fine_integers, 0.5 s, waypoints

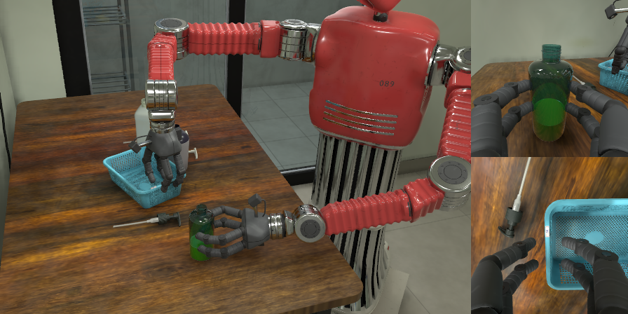R 547 -381 74, 1 -1 -100, -37 -93 0, 35, tips 18 -26 147, 18 25 147, -18 25 147, -18 -25 147. L 668 -195 62, 47 -88 -13, -88 -47 0, 49, tips 18 33 146, 18 -32 146, -18 -32 146, -18 33 146. Camera 1435 248 784, -78 -37 -51, -45 89 3
54741,-38070,7409,30779,-5938,243,3530,1842,-2625,14700,1842,2505,14682,-1842,2494,14701,-1842,-2491,14680,66793,-19484,6168,16745,-10028,14749,4891,1841,3257,14602,1842,-3234,14613,-1842,-3205,14587,-1842,3280,14592

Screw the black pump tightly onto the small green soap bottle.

56211,-36706,11274,29176,-7250,3910,4528,1842,-3100,14696,1842,3076,14678,-1842,3065,14696,-1842,-3063,14675,66784,-19473,6199,16742,-10026,14751,3393,1842,1623,14192,1842,-688,13867,-1842,-749,13834,-1842,780,13861
